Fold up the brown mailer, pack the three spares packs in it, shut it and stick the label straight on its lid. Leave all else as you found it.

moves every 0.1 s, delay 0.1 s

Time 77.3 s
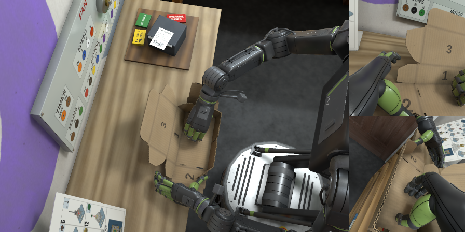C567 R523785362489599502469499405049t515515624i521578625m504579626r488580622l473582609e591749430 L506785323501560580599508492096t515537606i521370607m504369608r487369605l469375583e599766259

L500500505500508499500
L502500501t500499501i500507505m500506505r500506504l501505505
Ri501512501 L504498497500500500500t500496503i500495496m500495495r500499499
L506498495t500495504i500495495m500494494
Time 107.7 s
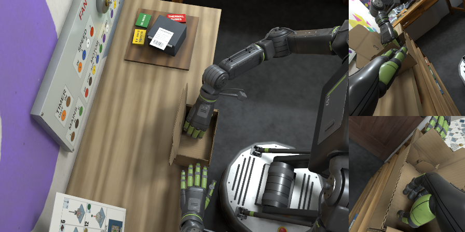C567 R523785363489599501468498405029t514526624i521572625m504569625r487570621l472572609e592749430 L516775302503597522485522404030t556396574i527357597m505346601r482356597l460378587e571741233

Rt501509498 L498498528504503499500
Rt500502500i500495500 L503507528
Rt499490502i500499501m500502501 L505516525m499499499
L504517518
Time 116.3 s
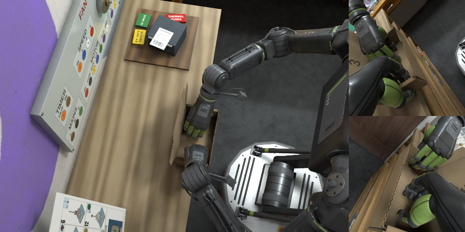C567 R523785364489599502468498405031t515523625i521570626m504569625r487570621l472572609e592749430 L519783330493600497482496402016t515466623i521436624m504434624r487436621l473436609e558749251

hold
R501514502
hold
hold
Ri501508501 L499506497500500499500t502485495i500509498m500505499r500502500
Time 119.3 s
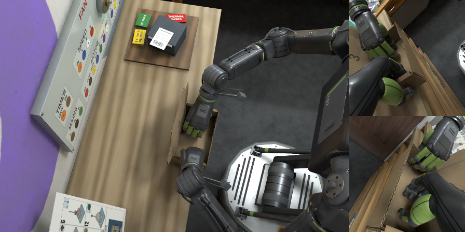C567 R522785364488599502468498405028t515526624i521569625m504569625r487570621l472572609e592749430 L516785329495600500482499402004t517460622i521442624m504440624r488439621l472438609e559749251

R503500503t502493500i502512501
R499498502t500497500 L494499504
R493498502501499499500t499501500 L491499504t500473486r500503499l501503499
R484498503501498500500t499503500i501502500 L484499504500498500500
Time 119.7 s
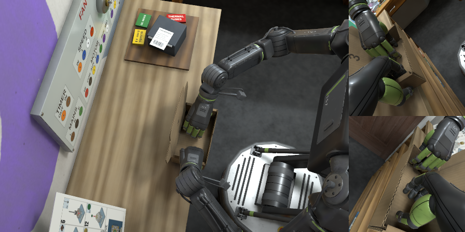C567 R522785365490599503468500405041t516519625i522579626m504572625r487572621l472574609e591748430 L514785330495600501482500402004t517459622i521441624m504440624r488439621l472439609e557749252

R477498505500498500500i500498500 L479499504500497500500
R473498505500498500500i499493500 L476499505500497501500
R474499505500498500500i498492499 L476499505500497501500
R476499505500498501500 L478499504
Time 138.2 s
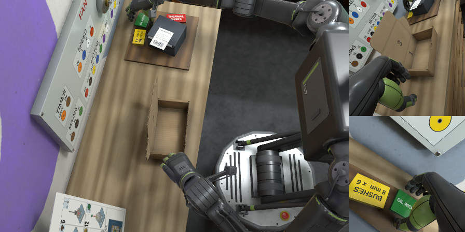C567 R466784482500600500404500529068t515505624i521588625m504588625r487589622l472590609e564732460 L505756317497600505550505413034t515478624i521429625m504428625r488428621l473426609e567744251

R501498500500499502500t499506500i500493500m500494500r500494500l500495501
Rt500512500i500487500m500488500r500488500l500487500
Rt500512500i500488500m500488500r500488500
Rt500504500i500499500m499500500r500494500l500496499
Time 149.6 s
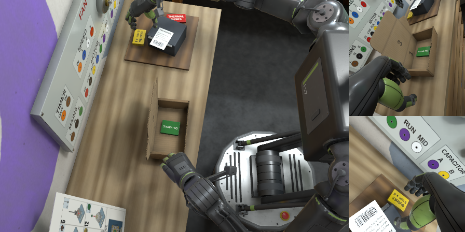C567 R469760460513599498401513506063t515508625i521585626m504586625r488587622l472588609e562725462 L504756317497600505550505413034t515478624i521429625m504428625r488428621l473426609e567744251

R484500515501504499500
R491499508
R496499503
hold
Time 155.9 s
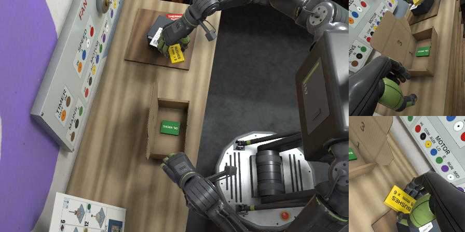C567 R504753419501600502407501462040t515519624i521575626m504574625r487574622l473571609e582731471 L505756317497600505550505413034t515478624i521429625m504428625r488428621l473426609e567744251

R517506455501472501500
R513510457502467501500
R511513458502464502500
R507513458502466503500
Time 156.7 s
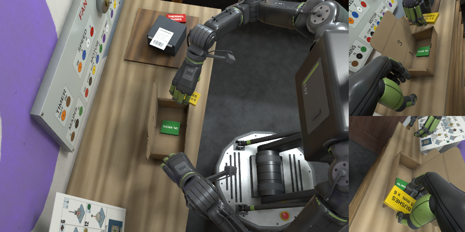C567 R510762380493600505468502405040t515519624i521575626m504574625r487574622l473571609e563739452 L505756317497600505550505413034t515478624i521429625m504428625r488428621l473426609e567744251

R482504459500488502500
R489502476500493502500
R497500491
hold
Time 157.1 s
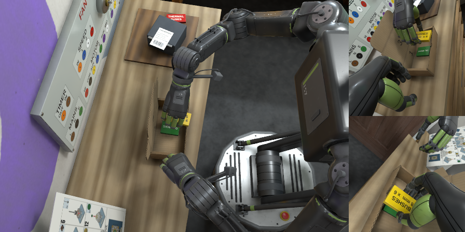C567 R503764366490599504483503401040t515519624i521575626m504574625r487574622l473571609e555739442 L504756317497600505550505413034t515478624i521429625m504428625r488428621l473426609e567744251

R501499501
hold
hold
R491503498499495500500
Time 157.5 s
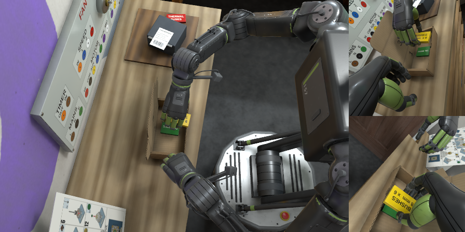C567 R503764366490599504483502401040t515519624i521575626m504574625r487574622l473571609e555739442 L505756317497600505550505413034t515478624i521429625m504428625r488428621l473426609e567744251

R482509496500491500500t499510499
R485519497500492499500
R493527500500496498500
R499529503500499497500
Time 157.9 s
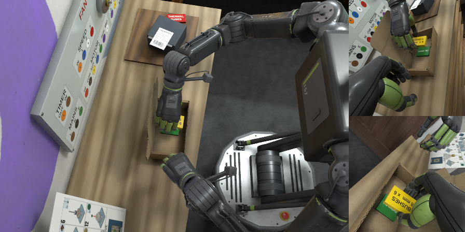C567 R497770364491600503493502400041t514519624i521574626m504574625r487574622l473571609e553740438 L504756317497600505550505413034t515478624i521429625m504428625r488428621l473426609e567744251

R500523502499500497500
R501517501
R500512501500500498500
R500507501
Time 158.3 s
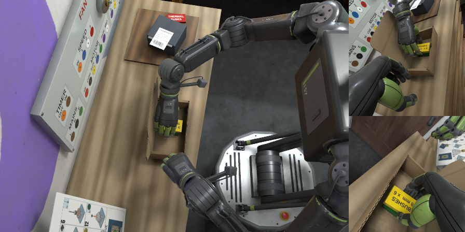C567 R497780365495600502493501400041t514519624i521574626m504574625r487574622l473571609e554742436 L505756317497600505550505413034t515478624i521429625m504428625r488428621l473426609e567744251

R501502500500500499500t500508499i500496499m500498500
R501500500t500503500i500498500m500499500r500499500
Rt500499500i500501500m500501500r500501500l500501500
Rt500497500i500503500m500503500r500504500l500504500
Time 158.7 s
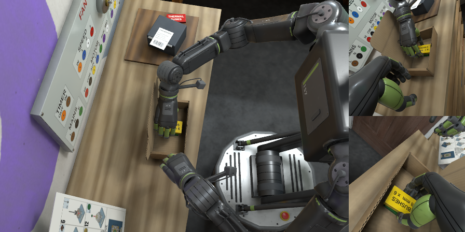C567 R497782365496600502493502400042t514518625i521575626m504574625r487574622l473571609e554742436 L505756317497600505550505413034t515478624i521429625m504428625r488428621l473426609e567744251

Rt500495500i500505500m500505500r500506500l500506500
Rt500491500i500510500m500510500r500510500l500515500
Rt501493500i500508500m500507500
hold
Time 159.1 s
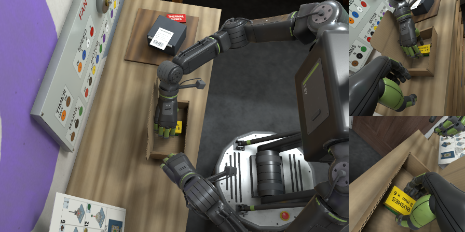C567 R497782365496600502493502400057t514510625i521583626m503583625r487582622l472584610e554742436 L505756317497600505550505413034t515478624i521429625m504428625r488428621l473426609e567744251

Ri500501500
hold
hold
Rt500501500i500499499
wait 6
R501499502
hold
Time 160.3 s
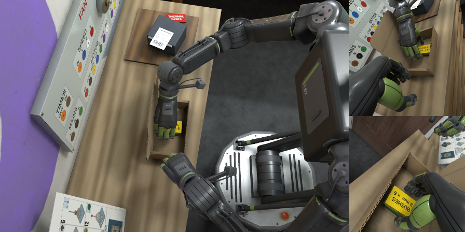C567 R497782365496600502493502400060t515509625i521584625m503584625r487585622l473587609e554742436 L505756317497600505550505413034t515478624i521429625m504428625r488428621l473426609e567744251

hold
hold
R504483500500506503500t500498500i500502500m501503500r500502500l500502500
R507466500501512505500
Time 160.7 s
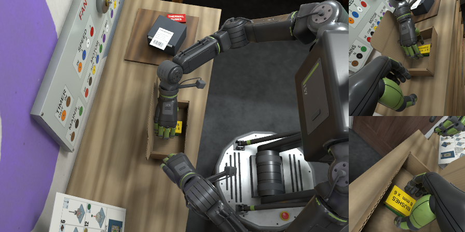C567 R497779365495600502490502401061t515509625i521585625m504585625r487585622l472588609e555742437 L504756317497600505550505413034t515478624i521429625m504428625r488428621l473426609e567744251

R515458501500510504500m500502500
R523459504498506502500
R527469516498506501500
R526481530499509500500
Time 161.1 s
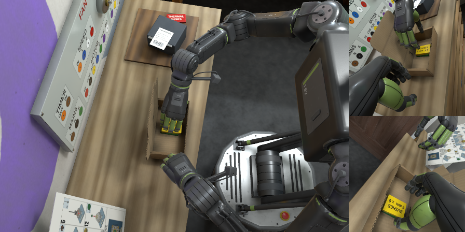C567 R505763368491600502477500403064t515507625i521586625m504587625r487587622l472589609e558740445 L505756317497600505550505413034t515478624i521429625m504428625r488428621l473426609e567744251

R524489547500514498500
R520491558500519498500t500494500i500506500m500506500r500506500l500505498
R510492557499524497500t500483499i500517500m500516500r500517500l500509496
R499493551498529496500m500515500l500510496
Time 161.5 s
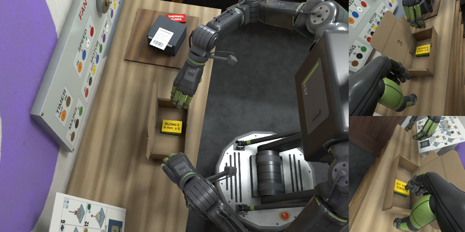C567 R513759390494600503452500412080t515500625i521595626m504594625r487595622l473594607e573737463 L505756317497600505550505413034t515478624i521429625m504428625r488428621l473426609e567744251

R491493547497533496500l499508496
R487494546497534497500
R488496546498529498500
R490498548500523499500
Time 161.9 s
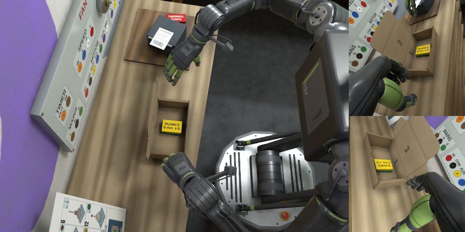C567 R509757410500600500417499444096t515490624i521603625m504603625r487604622l472602603e583732471 L504756317497600505550505413034t515478624i521429625m504428625r488428621l473426609e567744251

R493499551500518500500l501499501
R494500554500516500500e523486515
R495501558501515500500l500501500
R495502560501514500500
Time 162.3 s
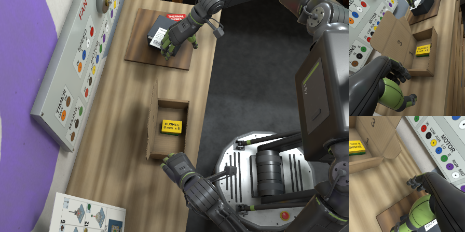C567 R506758434500600500406500467096t515490624i521603625m504603625r487604622l472601604e593725478 L505756317497600505550505413034t515478624i521429625m504428625r488428621l473426609e567744251

R494501560500513501500
R495502559500512500500
R496502557501511500500
R496502554501511500500
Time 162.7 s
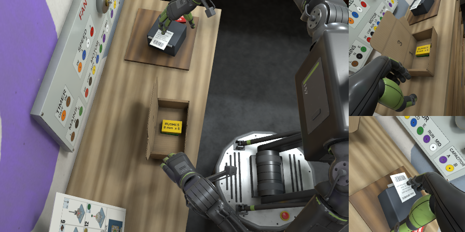C567 R503759459500600500401500485096t515490624i521603625m504603625r487604622l472602604e600717482 L505756317497600505550505413034t515478624i521429625m504428625r488428621l473426609e567744251

R497502549501509500500
R498501544500508500500
R498501537500506501500
R499501530501505501500
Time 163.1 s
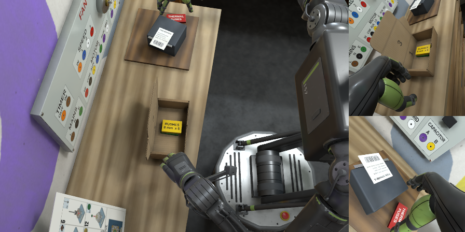C567 R502761479500600499400500497096t515490624i521603625m504603625r487604622l472602604e602715483 L505756317497600505550505413034t515478624i521429625m504428625r488428621l473426609e567744251

R500500520501503500500
R500498511501502500500
hold
R501499500
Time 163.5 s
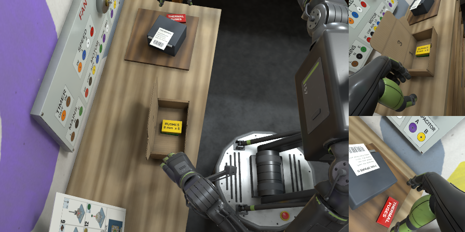C567 R501761485500600500400500500096t515490624i521603625m504603625r487604622l472602604e601715483 L505756317497600505550505413034t515478624i521429625m504428625r488428621l473426609e567744251

hold
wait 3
R501498498
R501497497
hold
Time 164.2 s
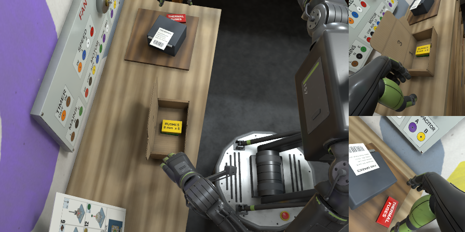C567 R501761485500600500400500500096t515490624i521603625m504603625r487604622l472602604e601715483 L505756317497600505550505413034t515478624i521429625m504428625r488428621l473426609e567744251

hold
hold
R501509499
R502521499500499500500
R502532498
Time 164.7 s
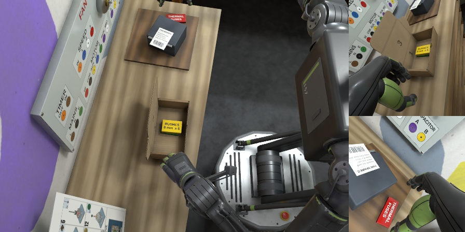C567 R501762485500600500400500500096t515490624i521603625m504603625r487604622l472602604e601716483 L505756317497600505550505413034t515478624i521429625m504428625r488428621l473426609e567744251

R502536498500499500500
R502532499
R502524500
R501517499
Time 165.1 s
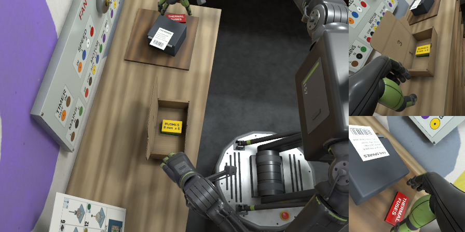C567 R502778485500600500400500499096t515490624i521603625m504603625r487604622l472602604e601723480 L505756317497600505550505413034t515478624i521429625m504428625r488428621l473426609e567744251

R501514499t500508501i500494501m500494500r500494500l500495503
R501508499t500514501i500486501m500488500r500488500l500490504
R501504499m500488500r500488500l500495502
Rt500504500i500500499m501500500r500496500l500499500
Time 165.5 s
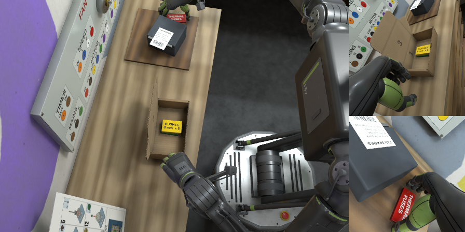C567 R502784485500600500400500499078t515500625i521593626m504594625r487594622l473592608e601726479 L505756317497600505550505413034t515478624i521429625m504428625r488428621l473426609e567744251

Rt500507501i500499500m500502500r500499500l500502499
Rt500511501i500497501m500501500
Rm500499500l499503499
Rt500510500i500494500m500497500r501498500l499502500
hold
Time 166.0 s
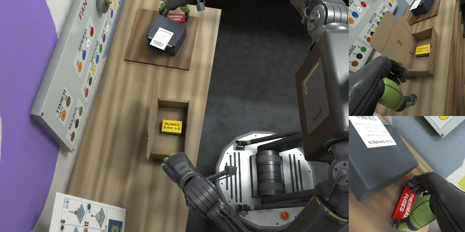C567 R502784484500600500400500499076t515503625i521594626m504595625r487593622l473591609e601726479 L505756317497600505550505413034t515478624i521429625m504428625r488428621l473426609e567744251

Rm500497500r500497500
Rt500510500
hold
hold
R501494499
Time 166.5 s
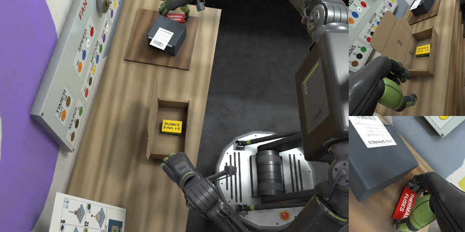C567 R502784484500600500400500499075t515503625i521593625m504594625r487593621l473591608e601726479 L505756317497600505550505413034t515478624i521429625m504428625r488428621l473426609e567744251

R501488499
R501480499
R501472499
R501456499
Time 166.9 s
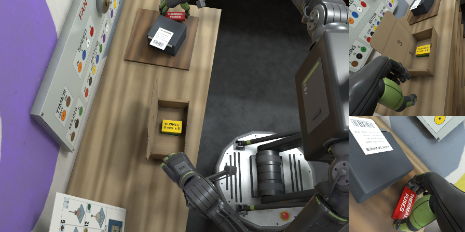C567 R502777484500600500400500499075t515503625i521593625m504594625r487592621l473591608e601722481 L505756317497600505550505413034t515478624i521429625m504428625r488428621l473426609e567744251

R501444499
R501449499
R501463496
R502480486500498500500
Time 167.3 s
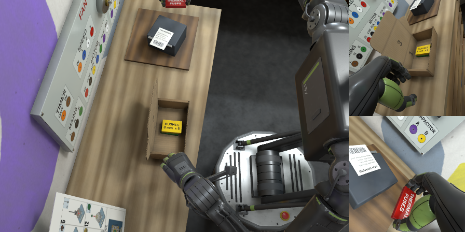C567 R502757484500600500400500499075t515503625i521593625m504594625r487592621l473591608e602713484 L505756317497600505550505413034t515478624i521429625m504428625r488428621l473426609e567744251

R502490473500496500500
R503495458500494500500
R504496446500492500500
R506497435500490500500
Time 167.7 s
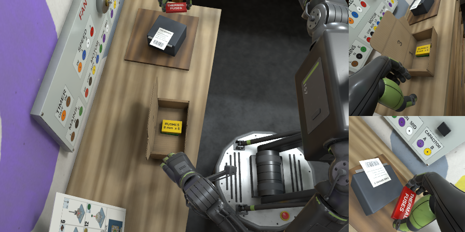C567 R503754468500600500400500490075t515503625i521593625m504594625r487592621l473591608e601714484 L505756317497600505550505413034t515478624i521429625m504428625r488428621l473426609e567744251

R506497428499489500500
R506498425499487500500
R507498423500485500500
R507498427500484500500
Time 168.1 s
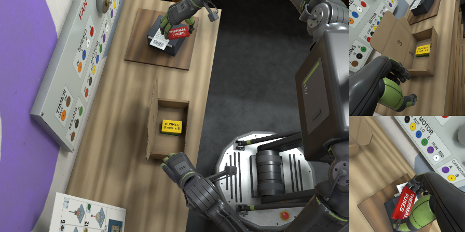C567 R505754436500600500404500471075t515503625i521593625m504594625r487592621l473591608e593723479 L505756317497600505550505413034t515478624i521429625m504428625r488428621l473426609e567744251

R507498432500483500500
R508500439500481500500
R510502446500478500500
R512507452501472501500
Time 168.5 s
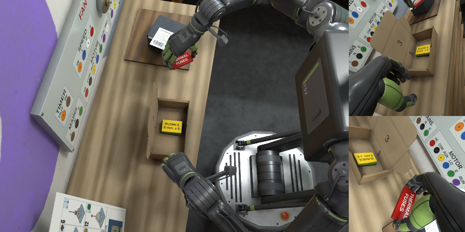C567 R508754410499600501416500445075t515503625i521593625m504594625r487592621l473591608e581732471 L504756317497600505550505413034t515478624i521429625m504428625r488428621l473426609e567744251

R513512456502466502500
R511514457502465503500
R508514457502467503500
R499511455501472503500
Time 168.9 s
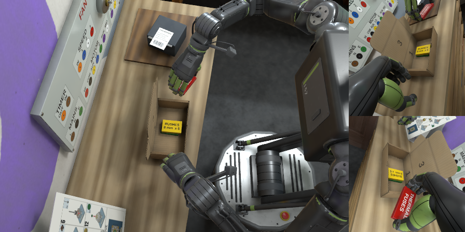C567 R512760391495600503452500412075t515503625i521593625m504594625r487592621l473591608e573736463 L505756317497600505550505413034t515478624i521429625m504428625r488428621l473426609e567744251

R491509452500478503500
R484507450500482502500
R481505453501485502500
R486502468500491502500
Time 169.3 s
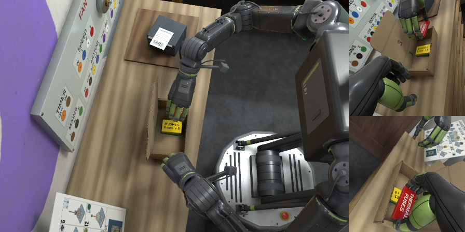C567 R505763370491600502480500402075t515503625i521593625m504594625r487592621l473591608e558739447 L504756317497600505550505413034t515478624i521429625m504428625r488428621l473426609e567744251

R493501484500496501500
R498500496500499501500
hold
hold
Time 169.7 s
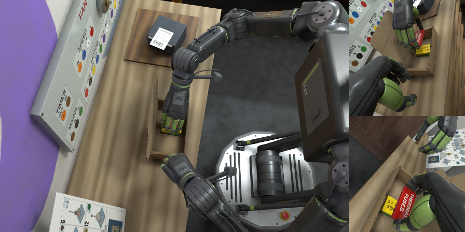C567 R503764366489599502484501401075t515503625i521593625m504594625r487592621l473591608e556739443 L505756317497600505550505413034t515478624i521429625m504428625r488428621l473426609e567744251

hold
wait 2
R501499502
hold
hold
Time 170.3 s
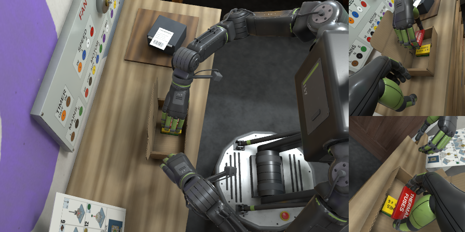C567 R503764366489599502483500401075t515503625i521593625m504594625r487592621l473591608e556739443 L505756317497600505550505413034t515478624i521429625m504428625r488428621l473426609e567744251

hold
R493509498
R486520495500499499500
R488525497499497497500
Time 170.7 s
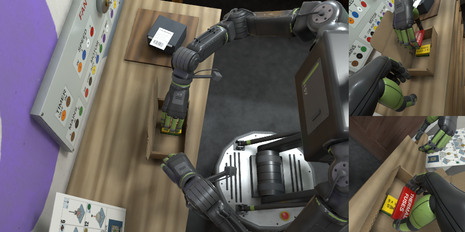C567 R501767366490599502483500401075t515503625i521593625m504594625r487592621l473591608e555740441 L505756317497600505550505413034t515478624i521429625m504428625r488428621l473426609e567744251

R494524501499497496500
R498520502499498497500
R500514501500499498500
R501508501500500498500
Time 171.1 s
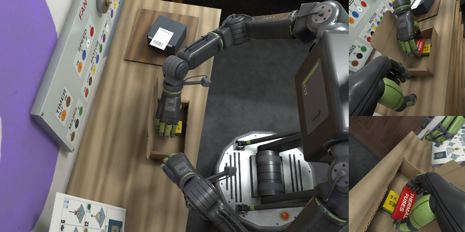C567 R498777365495600501487500401075t515503625i521593625m504594625r487592621l473591608e555742439 L504756317497600505550505413034t515478624i521429625m504428625r488428621l473426609e567744251

R501504500t499507501i500495501m500498500r501498500
Rt500502500i500498500m500499500r500499500
Rt500499500i500501500m500501500r500501500l500501500
Rt500497500i500504500m500504500r500504500l500503499
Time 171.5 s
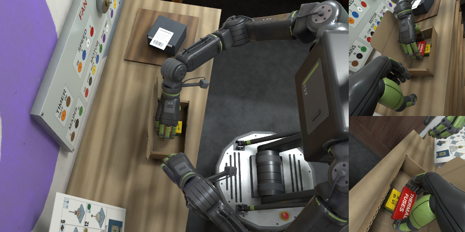C567 R498779365496600501487500401077t515502625i521593625m504594625r487592621l473592608e556742438 L505756317497600505550505413034t515478624i521429625m504428625r488428621l473426609e567744251

Rt500496500i500506500m500506500r500506500l500505498
Rt500490499i500505500m500508500r500508500l500508496
Rt500492499i500504500m500505500r500507500l500508496
Ri500503500m500502500
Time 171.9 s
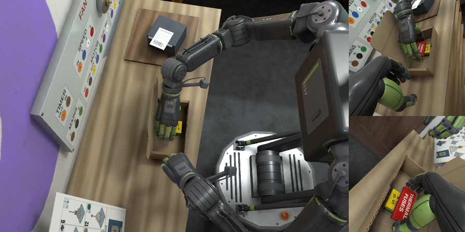C567 R498779365496600501487500401092t515494624i521600625m504602625r487600621l473597606e556742438 L505756317497600505550505413034t515478624i521429625m504428625r488428621l473426609e567744251

Rt500499500
Rl499501499
hold
hold
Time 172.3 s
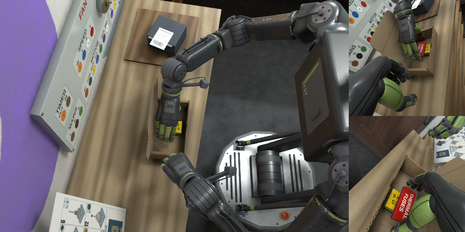C567 R498779365496600501487500401096t515491624i522603625m504602625r487603621l473601604e556742438 L505756317497600505550505413034t515478624i521429625m504428625r488428621l473426609e567744251

hold
hold
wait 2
R506481501500503503500t500498500i500501500m500502500r500502500l499505497 L501494505500497500500
R512464501501506505500t500507501i499495500m500494500r500494500l500494503 L499485512501491500500
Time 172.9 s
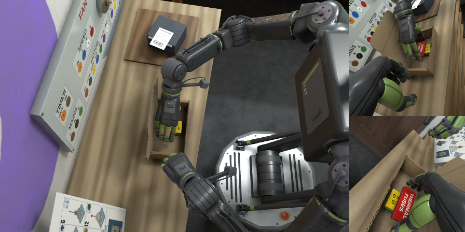C567 R499776365495600501486500401096t515490624i522603625m504603625r487604621l473599605e556742439 L504756318498600505551505414034t515478624i521429625m504428625r488428621l473426609e567744251

R516462505501505504500t500514501i499488500m500488500r500488500l500488504 L497467529502479500500
R517471512t500512501i500491500m500488500r500488500l500490503 L494452544503468500500
R512484532t500506499i500494498m500488500r500488500 L488451548504465501500
R507495551499499498500t500504498i500493499m500495500r500495500 L481460546505467502500
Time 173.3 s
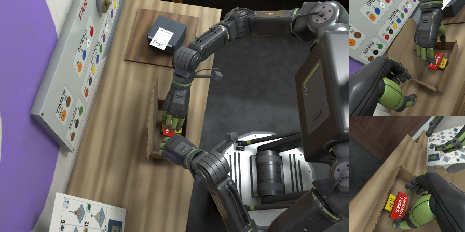C567 R505764371491600502481500402071t515504625i521591626m504589625r487589622l474584611e559739447 L501739333495600507580508441034t515478624i521429625m504428625r488428621l473426609e552742266

R505502561499498497500t500506499i500496500m500495500r500495500 L472470543505470503500
R505503558500498498500t500503500i500496500m500498500 L466477539505474503500
R504505539500498498500t500502500 L467483532504479504500e477479535
R502507517500499499500t500506500i500495500m500498500 L473488523503484504500e481475518
